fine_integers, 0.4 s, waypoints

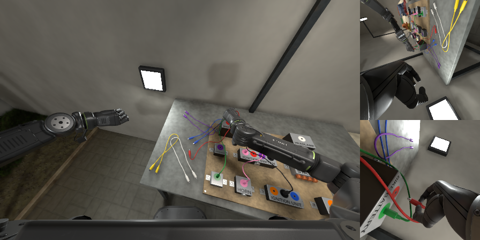R 567 -286 145, 66 -63 -40, 70 72 3, 1, tips 15 29 90, 15 47 92, 6 38 53, -8 35 47, -18 35 43. L 491 259 220, 86 -13 -50, 15 99 0, 7, tips 14 -26 91, 15 -53 92, 5 -37 62, -8 -34 56, -18 -33 50. Base. Head 0 50. Camera 130 1 623, 64 0 -77, 0 -100 0
56738,-28557,14513,7752,18571,-4707,58,1459,2927,9010,1542,4723,9165,553,3766,5251,-816,3528,4728,-1812,3476,4282,49120,25929,22035,1585,20859,-882,681,1424,-2555,9076,1479,-5341,9166,539,-3651,6237,-817,-3382,5572,-1805,-3290,5036,0,0,0,10,8734

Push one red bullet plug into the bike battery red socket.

56764,-28576,14075,7712,18545,-4707,0,1675,4477,8072,1916,3144,8127,553,3768,5243,-822,3542,4707,-1758,3406,4338,49115,25946,22036,1594,20855,-867,734,1420,-2506,9072,1435,-5360,9209,537,-3652,6248,-817,-3383,5578,-1789,-3291,5046,0,1,0,-15,8737
